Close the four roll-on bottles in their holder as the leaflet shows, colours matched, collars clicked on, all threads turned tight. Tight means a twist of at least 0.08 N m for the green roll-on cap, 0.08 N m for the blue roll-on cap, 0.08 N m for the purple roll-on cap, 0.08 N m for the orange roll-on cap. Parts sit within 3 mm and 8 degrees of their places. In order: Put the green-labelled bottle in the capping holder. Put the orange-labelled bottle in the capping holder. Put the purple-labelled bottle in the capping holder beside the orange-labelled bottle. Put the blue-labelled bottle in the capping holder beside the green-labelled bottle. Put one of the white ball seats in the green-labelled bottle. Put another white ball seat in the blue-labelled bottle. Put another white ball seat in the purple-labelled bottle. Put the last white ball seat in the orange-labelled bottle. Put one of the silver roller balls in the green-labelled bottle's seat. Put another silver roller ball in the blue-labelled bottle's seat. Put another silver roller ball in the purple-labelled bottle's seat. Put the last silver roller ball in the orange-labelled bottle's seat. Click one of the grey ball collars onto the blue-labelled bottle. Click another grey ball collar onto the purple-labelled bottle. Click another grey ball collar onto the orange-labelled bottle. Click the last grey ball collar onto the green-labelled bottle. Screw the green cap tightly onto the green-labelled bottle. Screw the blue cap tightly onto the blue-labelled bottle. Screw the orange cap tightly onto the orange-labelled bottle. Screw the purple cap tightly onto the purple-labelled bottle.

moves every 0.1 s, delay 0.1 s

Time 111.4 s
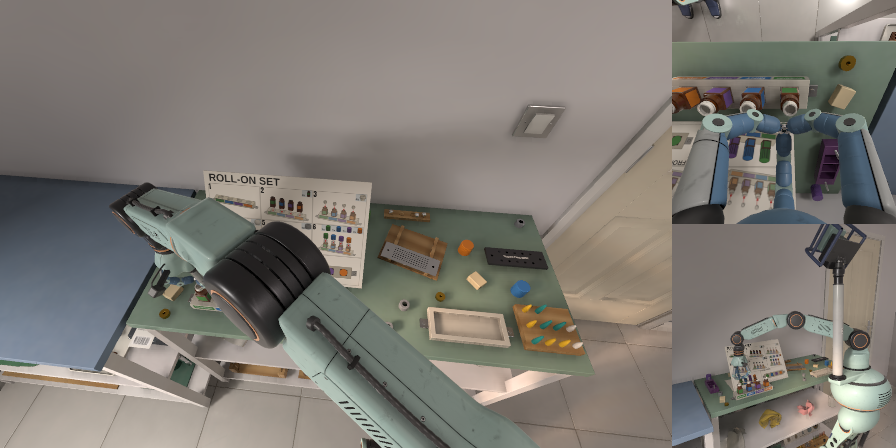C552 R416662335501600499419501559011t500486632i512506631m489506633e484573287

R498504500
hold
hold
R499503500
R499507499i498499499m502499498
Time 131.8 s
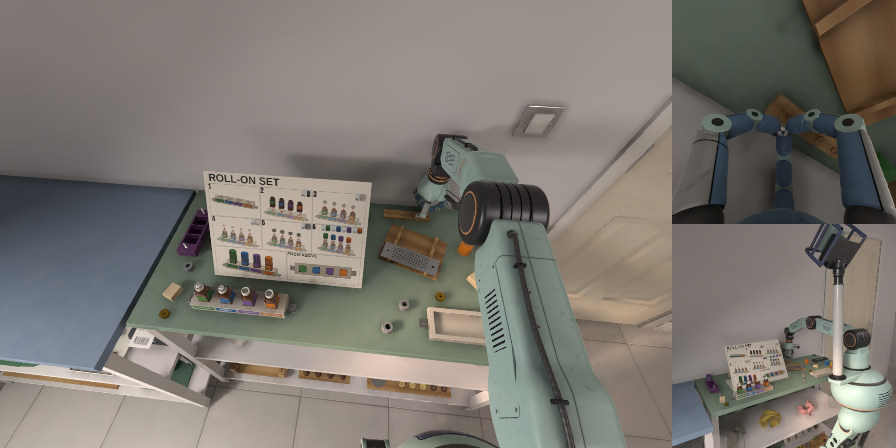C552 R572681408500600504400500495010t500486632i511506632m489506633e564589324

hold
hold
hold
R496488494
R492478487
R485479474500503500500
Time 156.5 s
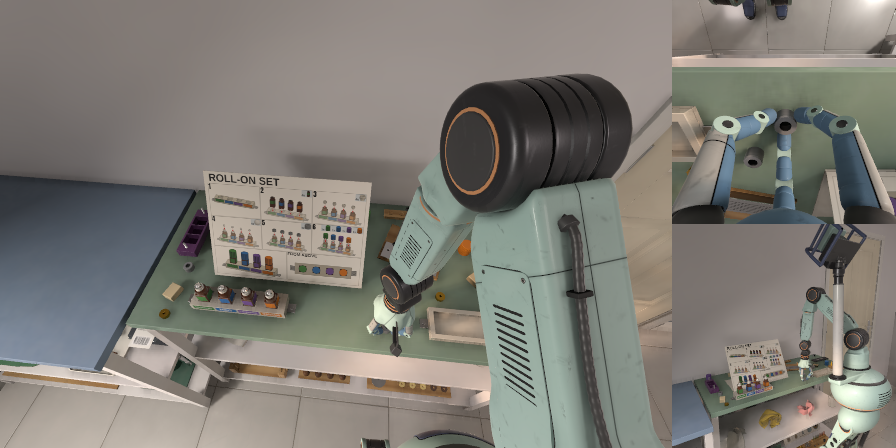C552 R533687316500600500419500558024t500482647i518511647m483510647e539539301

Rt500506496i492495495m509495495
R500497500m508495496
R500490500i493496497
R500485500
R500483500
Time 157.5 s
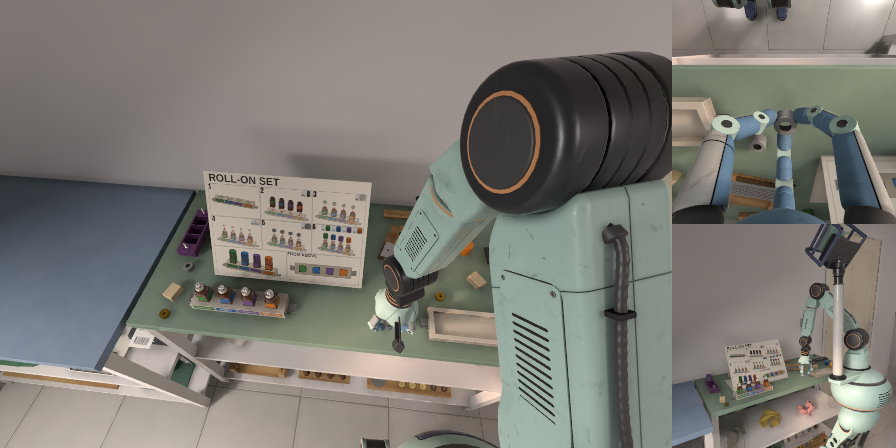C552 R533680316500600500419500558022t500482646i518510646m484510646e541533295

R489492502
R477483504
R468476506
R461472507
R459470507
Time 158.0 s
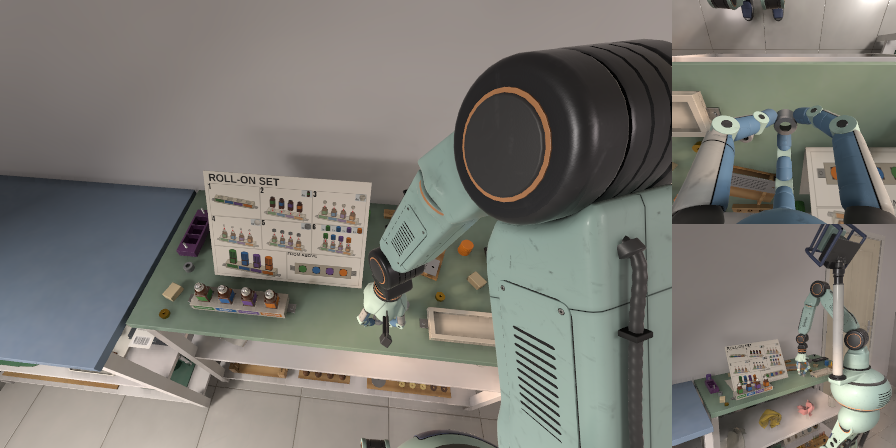C552 R524673318500600500419500558022t500482646i518510646m484510646e537529290

R459471507
R457473508
R455475509
R454481508
R453486508
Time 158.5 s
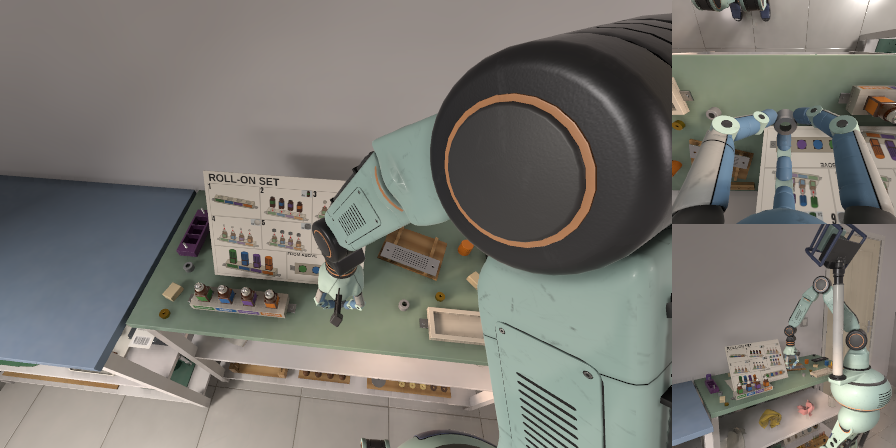C552 R500657322500600500419500558022t500482646i518510646m484510646e529524280

R451492509
R450496509
R450499509
R449501509
R449502509
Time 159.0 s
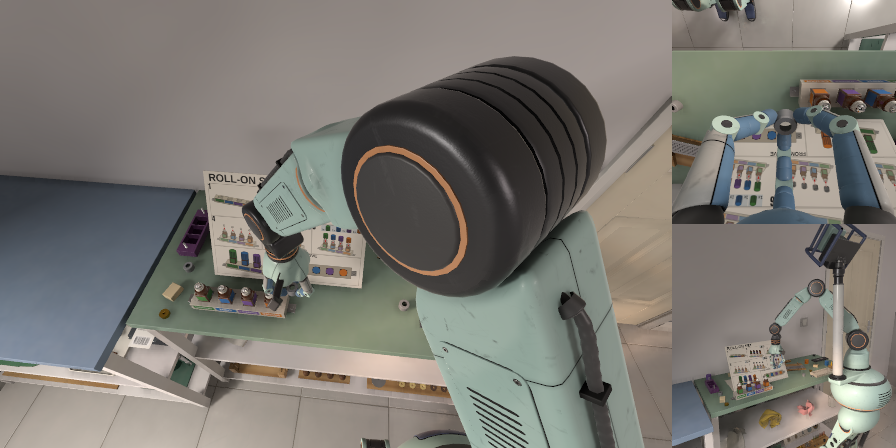C552 R473653326500600500419500559022t500482646i518510646m484510646e517530281

R449501509
R448502509
R449503509
R450505509
R454509508
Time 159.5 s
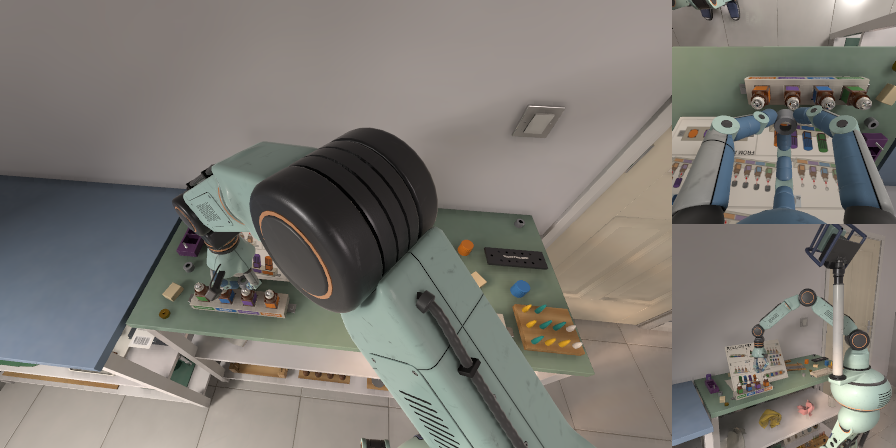C552 R445654330500600500419501559022t500482646i518510646m484510646e501544284

R468515506
R482518503
R494511502
R499503501t500505498i492497497m507494496
hold
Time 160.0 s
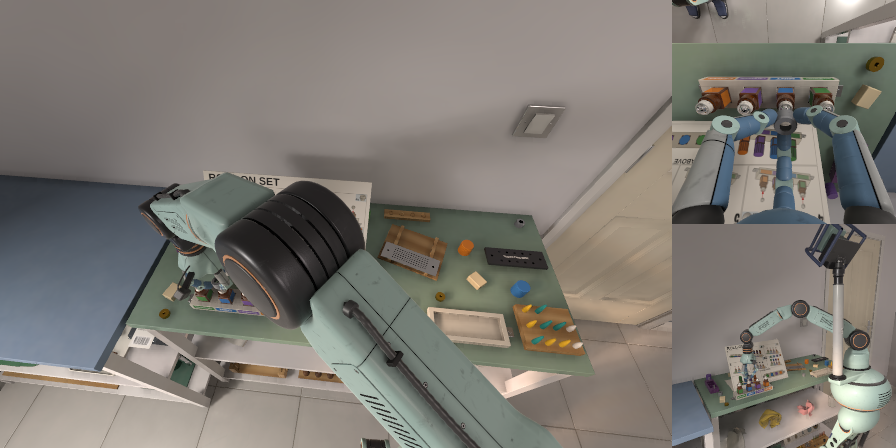C552 R430660333500600500419500559022t500482646i518510646m484510646e491557286

hold
R499505499501500499500
R499510499
R499511499
R500509500
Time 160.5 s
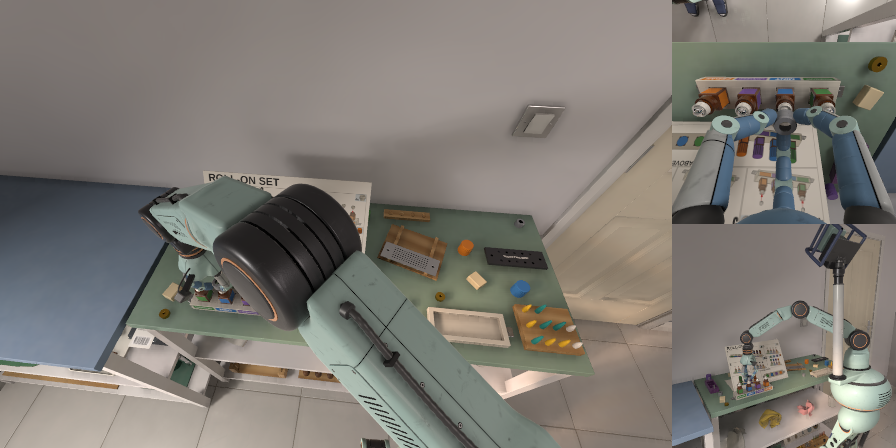C552 R429662333501600501419500559022t500482646i517511646m483509646e490559286

R500509500i493496497m508496496
R500510500
R500509500
R500508500
hold
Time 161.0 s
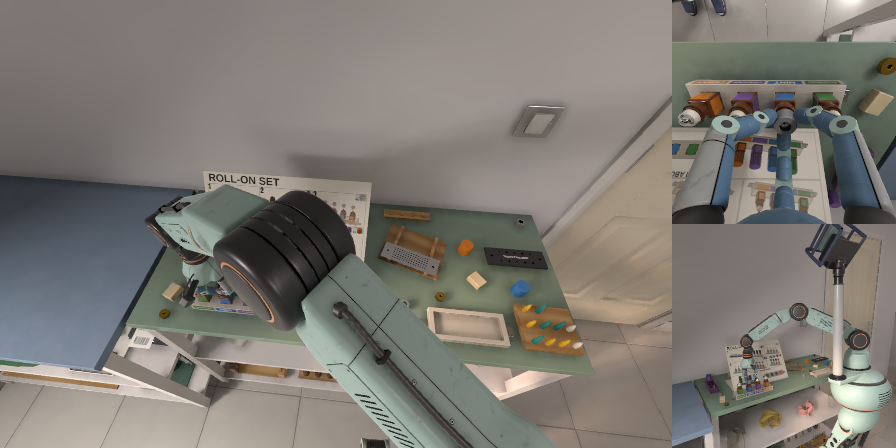C552 R429667333501600501419500559022t500482646i517511646m484509646e489562287

R500501500
hold
hold
Rt500508497i490494496m511494495
R500502500t500517492i479488488m521488487
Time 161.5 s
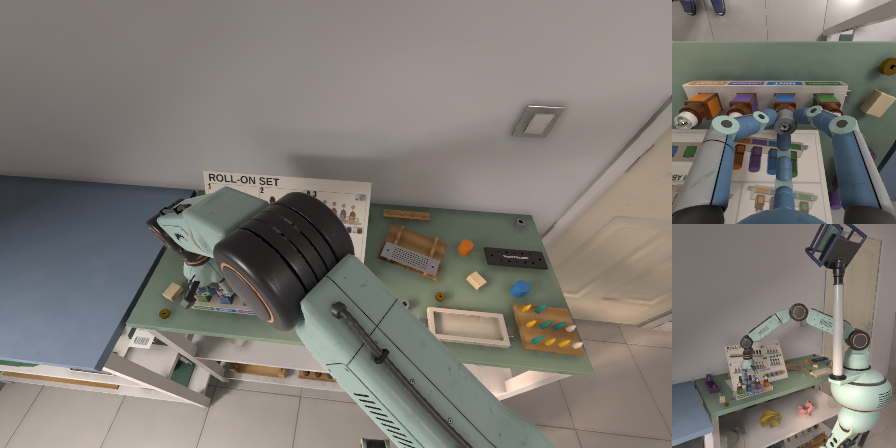C552 R429669333500600501419500559022t500482646i517510646m484509646e489562287

R500505500t500526485i469482478m531482476
R500508500t500526484i468482477m532482475
R500510500i469482477
R500513500
R500515500
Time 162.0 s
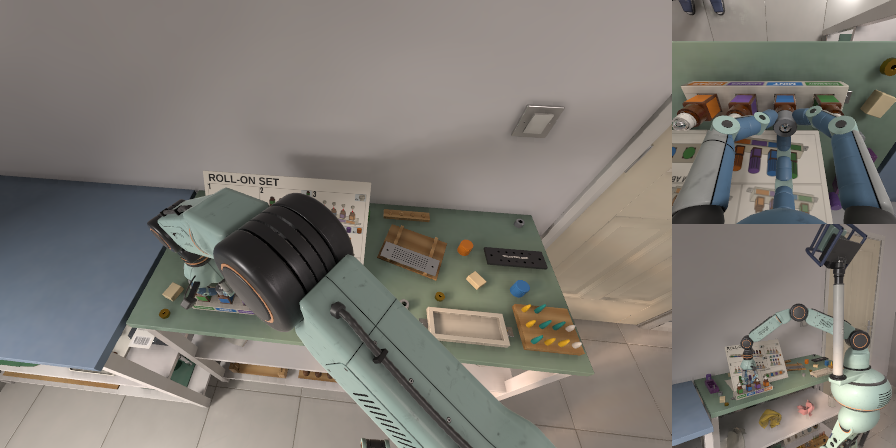C552 R429669333500600501419500559019t500484645i516510645m485509645e489563288

R500515500m531482477
R500516500
hold
R500516500
hold
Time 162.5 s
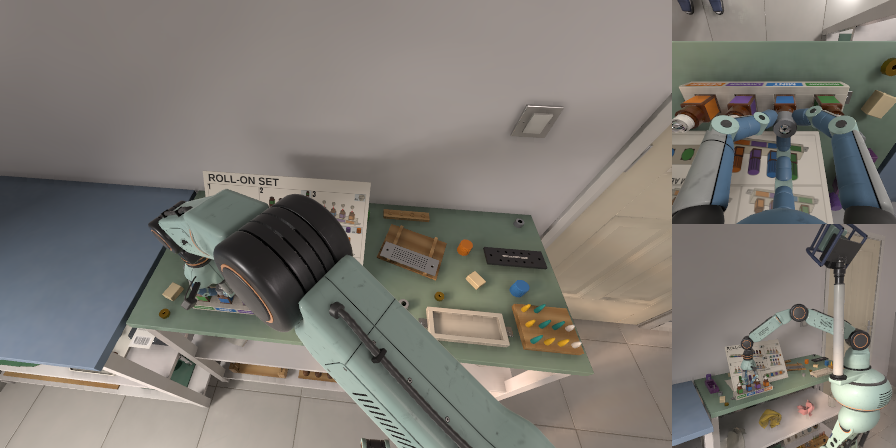C552 R428670333500600501419499559019t500483645i516509644m485508644e488563288

R500512500
R500507500
R500503500
R500500500
R500498500
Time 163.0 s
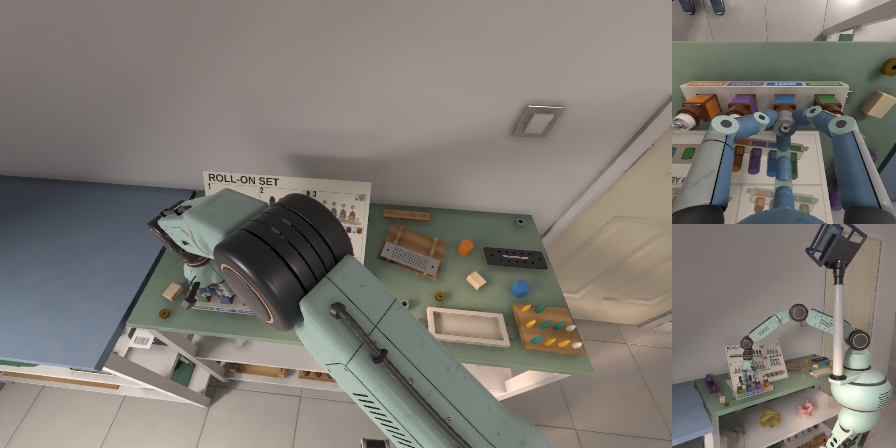C552 R429669333500600501419500559019t500483645i516509644m484508645e489563288

R500496500
R500496500
hold
hold
hold
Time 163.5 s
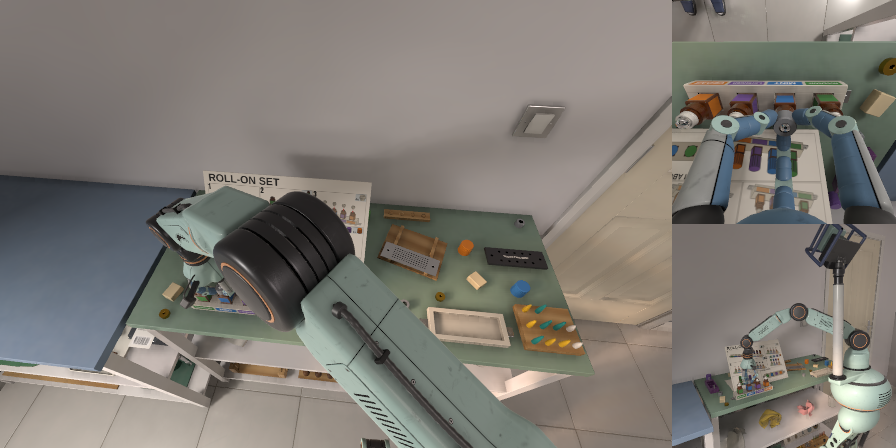C552 R429668333501600501419500559019t500483645i516510645m484508645e489562287

R500502500
R500503500t500520489i476486484m525486483
R500502500t500507497i491495496m509495496
Rt500499500i501500500m499500500
Rt500497500i502501500m497501500
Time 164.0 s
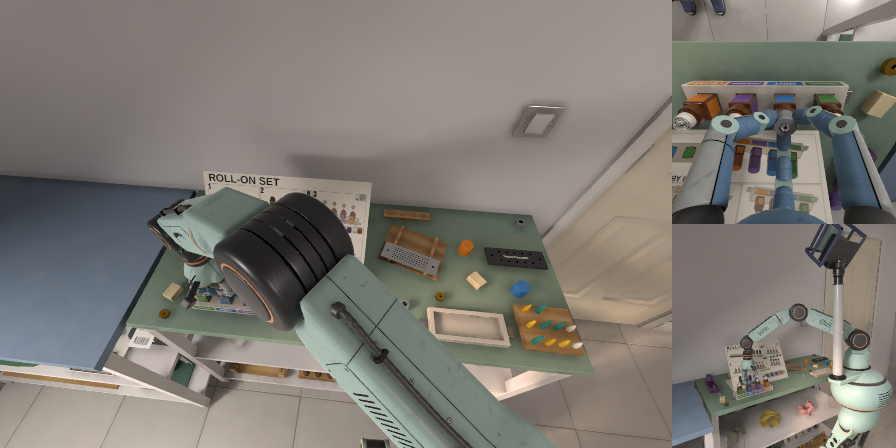C552 R429669333501600501419500559021t500482646i517510645m484509645e489562287

Rt500495500i504502500m496502500
Rt500490500i508505500m492505500
Rt500490501i508505501m492505501
Rt500494501i505503501m494504501
hold
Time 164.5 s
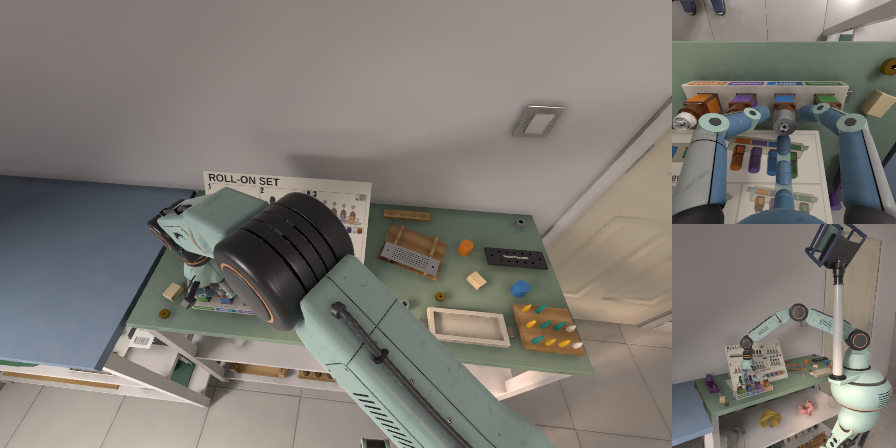C552 R429669333500600501419500559041t500471646i525514646m476513646e489562287

hold
R500486500
R503473499
R521477496
R540490492
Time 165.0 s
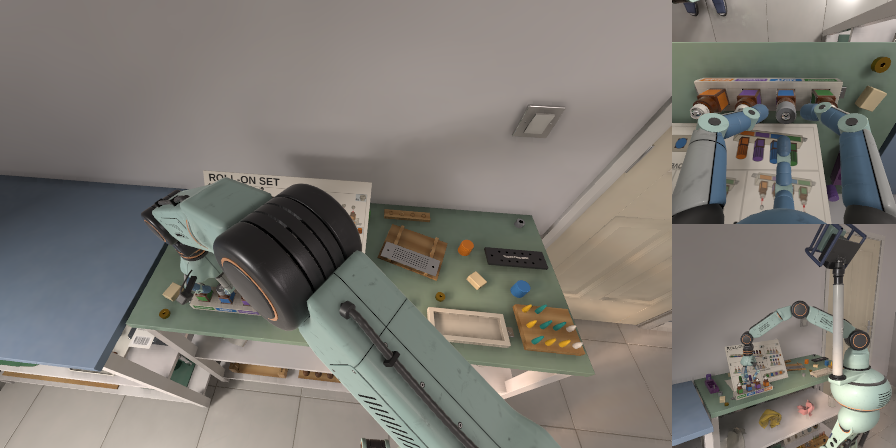C552 R431662332500600501419500559043t500471647i526515646m474514646e491558286

R549496491
R552498490
R553500490
R552500490
R552501491
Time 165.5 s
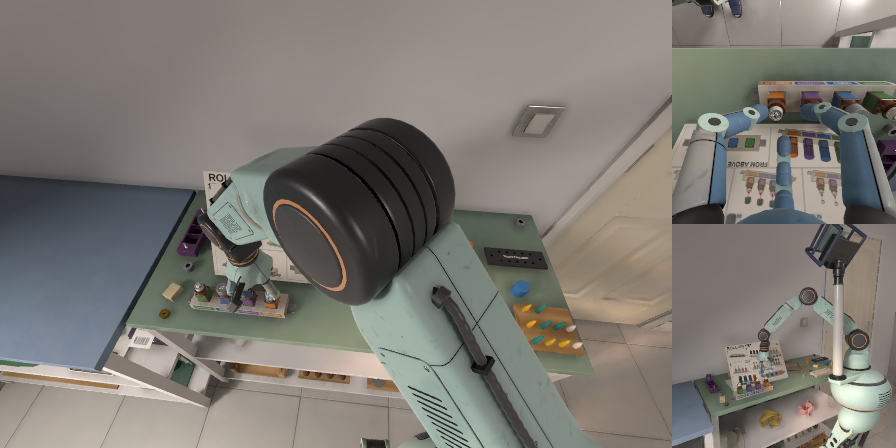C552 R458660327500600501419499559043t500471647i526515646m474514646e505540284

R553502492
R552503495
R553504498
R552506500
R552509502499500500500
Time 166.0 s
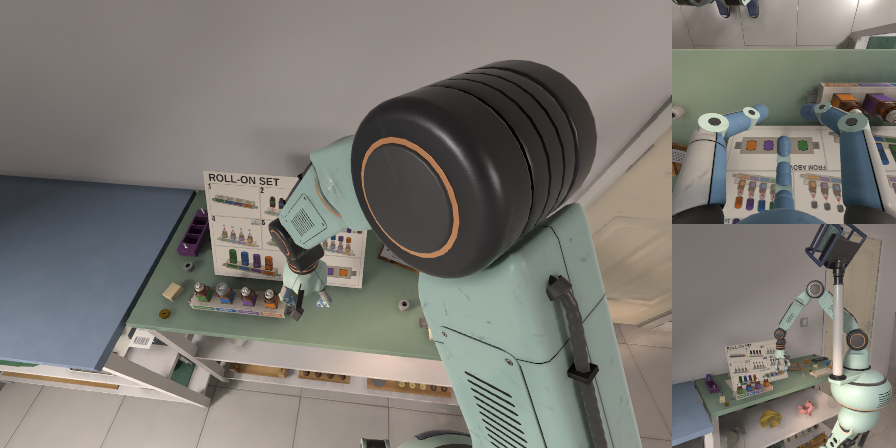C552 R487662325500600501419499558043t500471647i526515646m474514646e520530284

R551510504
R550510505
R550510505
R552510505
R552510506
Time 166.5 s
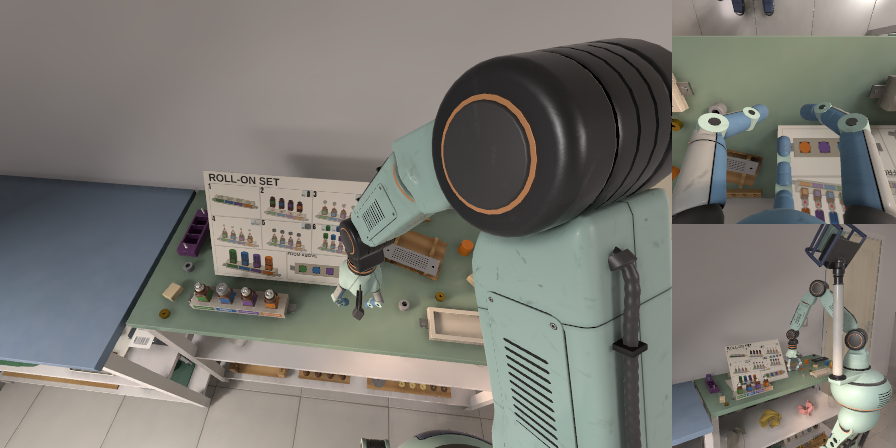C552 R516668328499600500419499558043t500471647i526515646m474515646e533529289

R550511506
R550513506
R546514505
R533516503
R520518502
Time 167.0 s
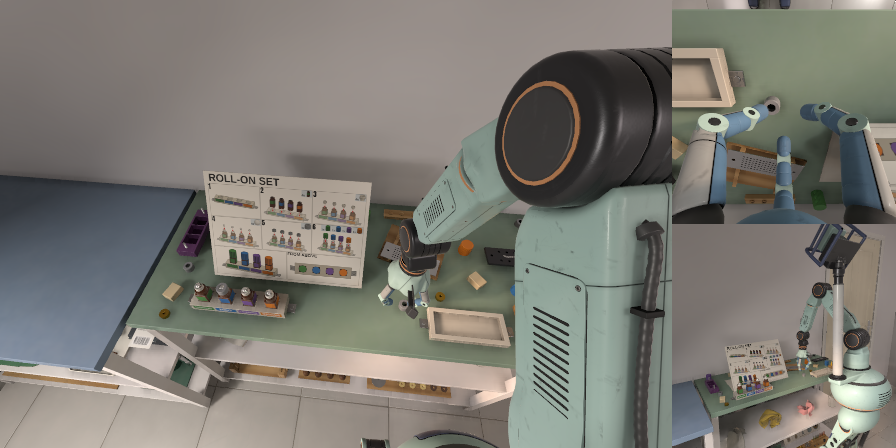C552 R543675331500600500419500558043t500471647i526515646m474515646e547532295

R508512501
R502504500
R500500500500500500500
hold
hold
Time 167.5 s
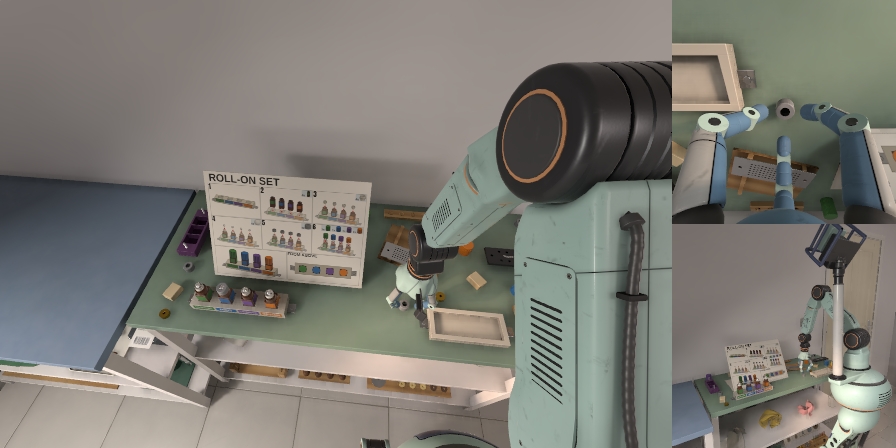C552 R546679331500600500419500558043t500471647i526515646m474515646e550535299

R499508500
R498517500
R499519501
R500516501
R500509500
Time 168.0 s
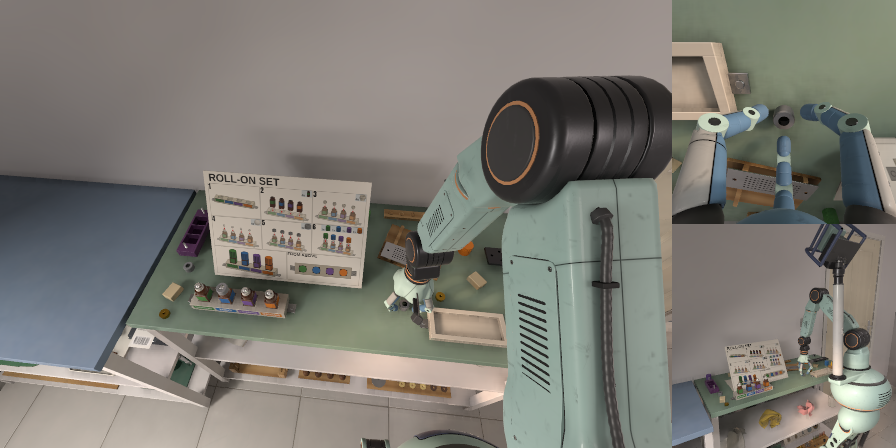C552 R546685331500600500419500558043t500471647i526515646m474515646e549540303

hold
hold
Rt500505500i496498500m504498500
hold
Rt500505500m504498500
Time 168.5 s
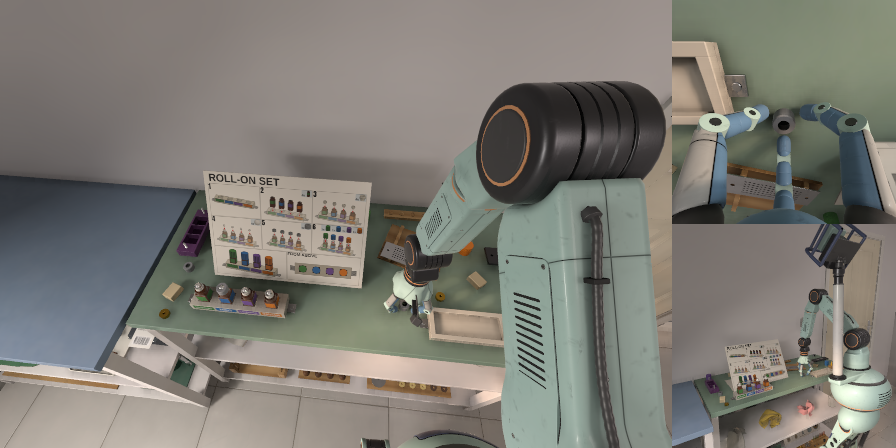C552 R546687331500600500419500558040t500473647i524514646m475514646e549541304

Rt500505500i496498500m504498500
Rt500505500i496498500m504498500
Rt500505500m504498500
Rt500505500i496498500m504498500
Rt500505500i496498500m504498500
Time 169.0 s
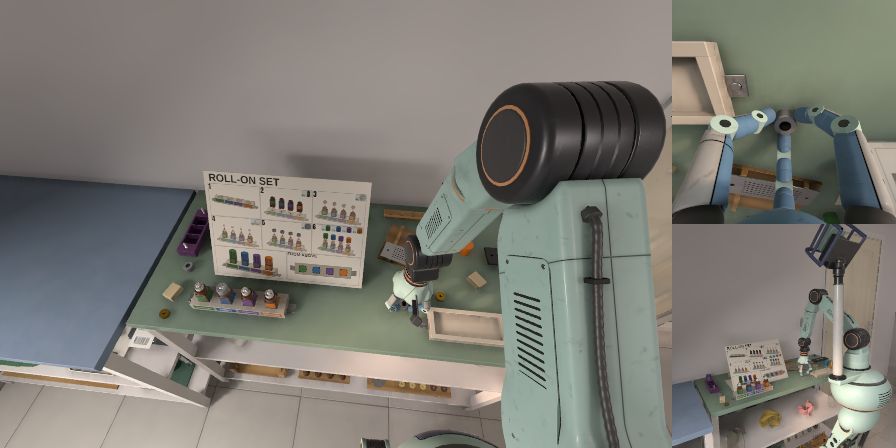C552 R546687331500600500419500558026t500481647i519511646m481511646e549541304

Rt500503500i496498500m504498500
Rt500503498i497498498m504498498
Rt500506497i493495496m508495496
Ri492495495m508495495
R500499500t500506497i492495496
R500494500i493496497
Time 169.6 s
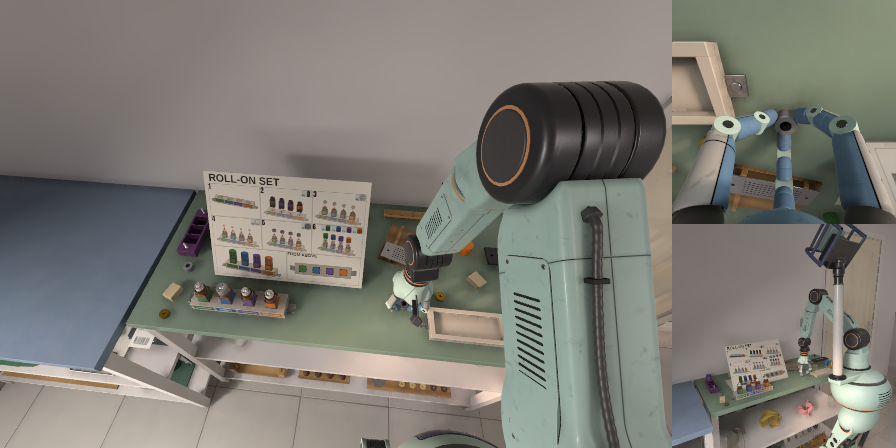C552 R546687331500600500419500558022t500483647i518510646m483510646e549541304

R500488500
R500484500
R500483500
R500489500
hold
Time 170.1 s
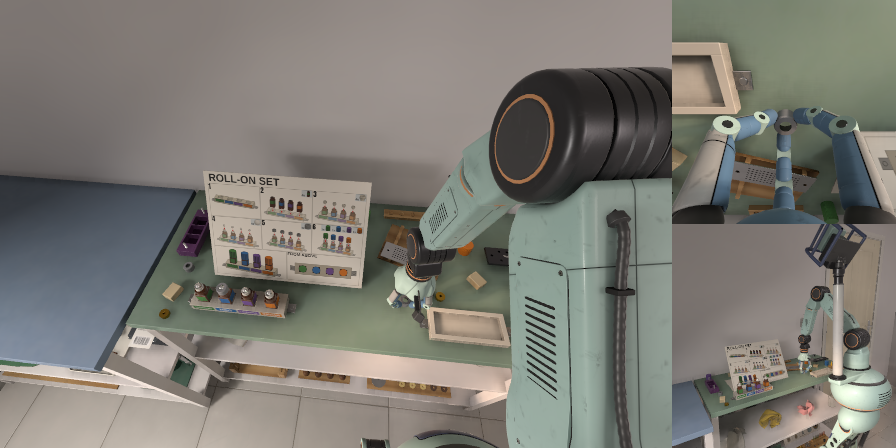C552 R546680331500600500419500558022t500483646i518510646m483510646e550536300

hold
R486497500
R471492500
R459489500
R453488501
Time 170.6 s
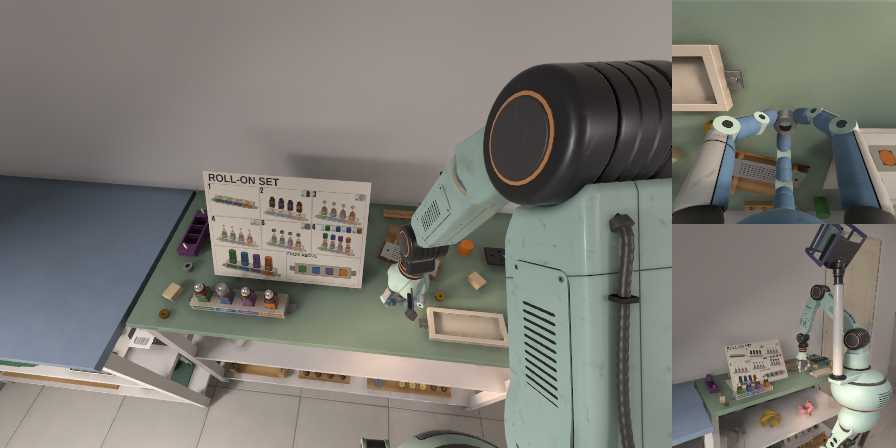C552 R539678331500600500419500558022t500483646i518510646m483510646e546535298

R449488501
R449488500
R450487500
R450487500m508497497
R449487501
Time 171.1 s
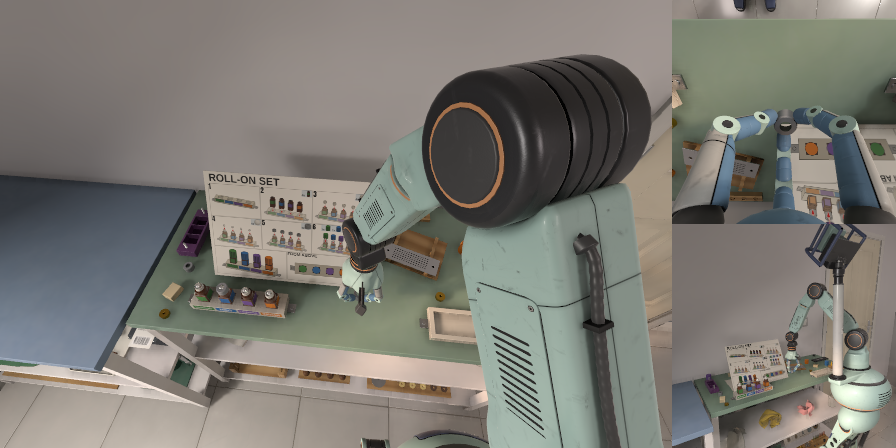C552 R512671331500600500419500559022t500483646i518510646m483510646e532533292

R449488501
R448488500
R450488500500500500500
R449487501
R449487501
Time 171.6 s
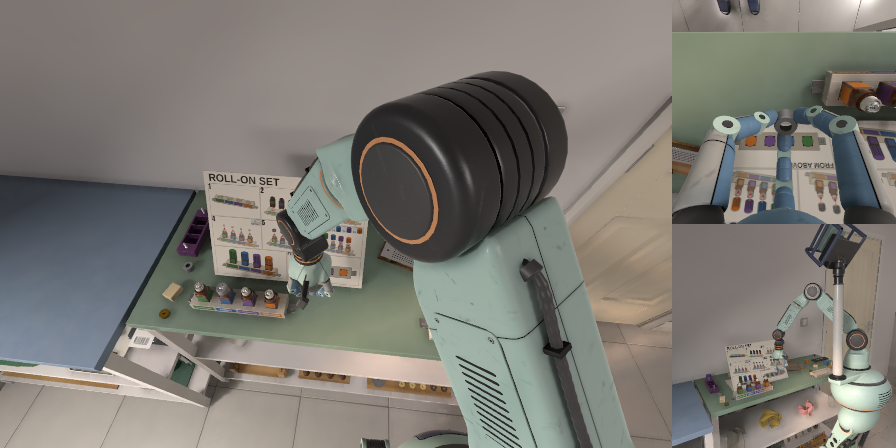C552 R484664331501600500419500559022t500483646i518510646m483510646e518534288

R448488500
R448488500
R450490501
R453494501
R464505500
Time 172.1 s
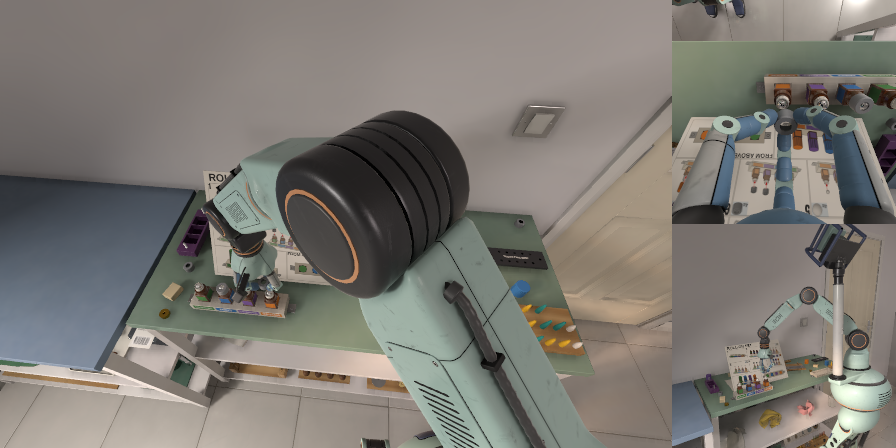C552 R455657331501600500419501559022t500483646i518510646m483510646e506540285

R480513500
R492510501
hold
R500500500
hold
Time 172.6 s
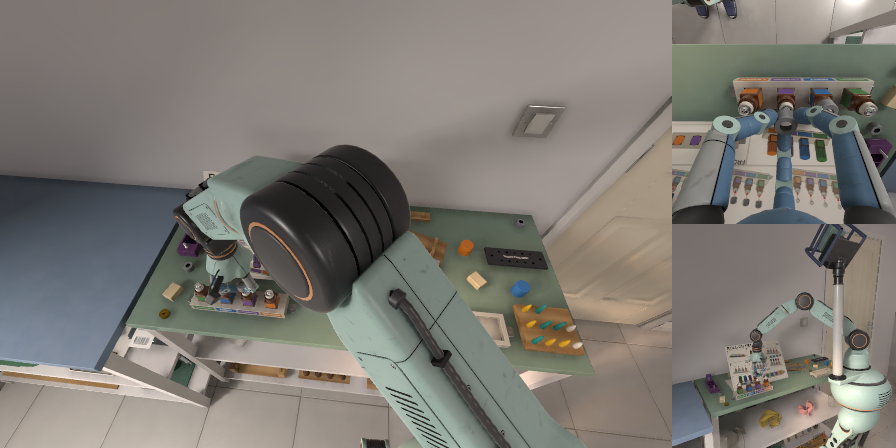C552 R445660331500600500419500559022t500483646i518510646m483510646e499547286

R500501500
R499504501
R499508502499500501500
R499510501
R500510500499500500500
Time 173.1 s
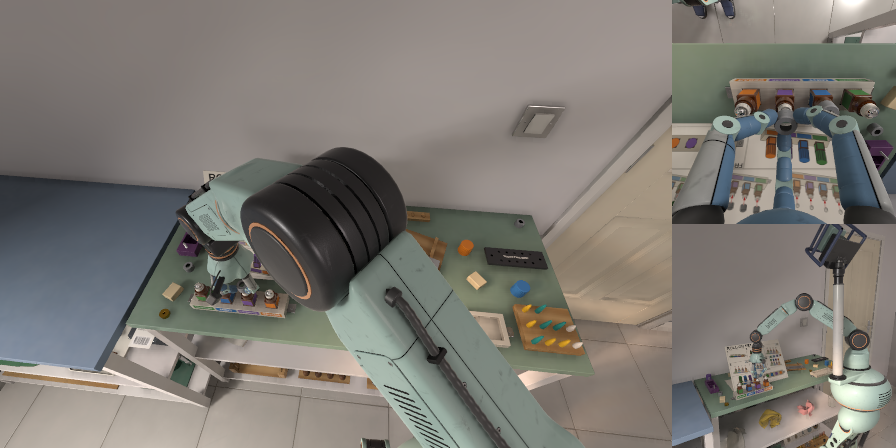C552 R444662331499600499419500559022t500483646i518510646m483510646e499548287

R500509500
R500509500
R500509500
R500509500
hold
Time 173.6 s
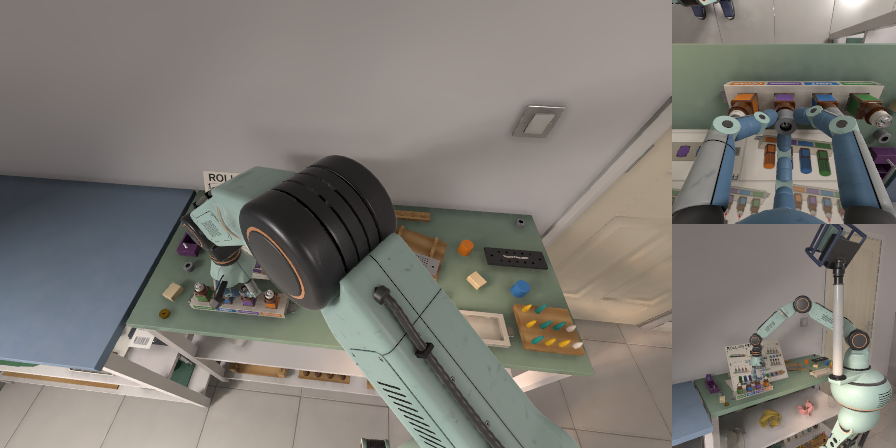C552 R444668331500600498419500559022t500483646i518510646m483510646e497551288

hold
R500501500
hold
Rt500508497i489494495m510494496
Rt500516492i479488487m520488488
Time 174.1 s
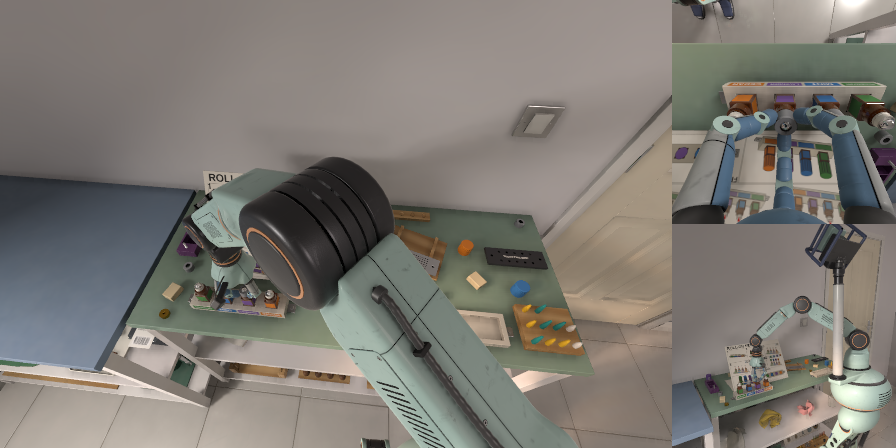C552 R444668331499600499419500559022t500483646i518510646m483510646e497552288

R500502500t500525485i469482477m531482478
R500504500t500526484i468482476m532482476
R500507500
R500510500
R499512500
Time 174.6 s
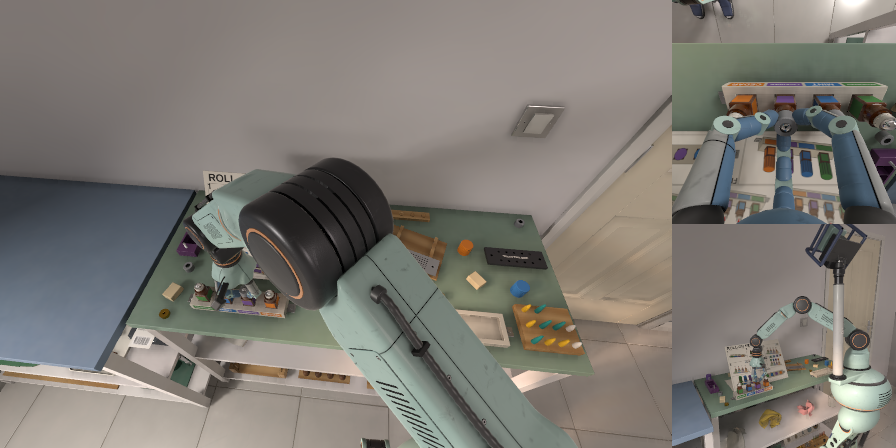C552 R444669332499600499419500559019t500484645i517510645m484509645e497552289

R499514500
R499515500
R499515500
R499516500
hold
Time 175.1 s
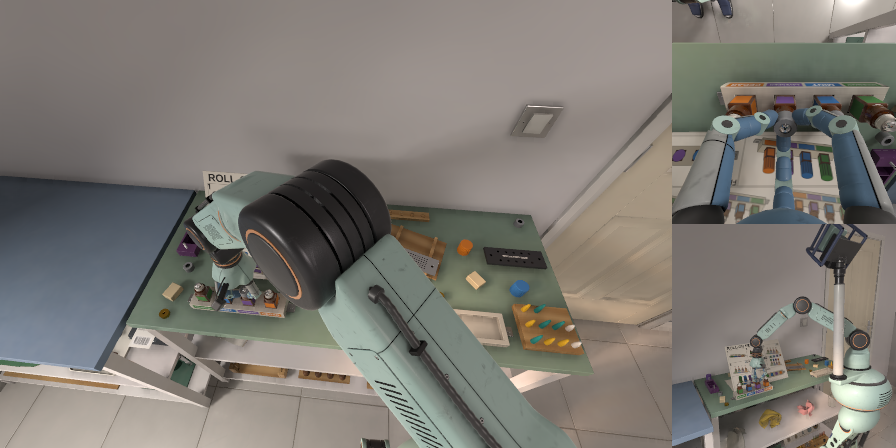C552 R443670332499600499419500558019t500484645i516509644m484508644e496553289

R500515500
R500511500i470483479
R500506500
R500503500
R500499500
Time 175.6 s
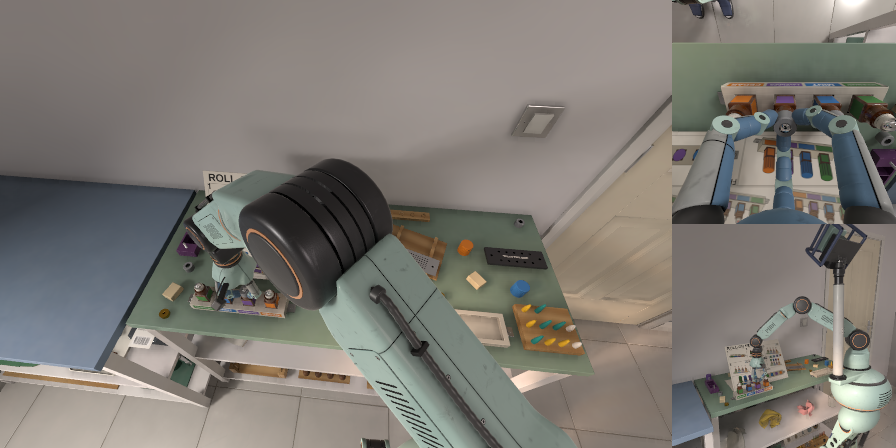C552 R444669332499600499419500558019t500484645i516509644m484509644e497553289

R500497500
R499495500
Ri469482477
R500498500
hold
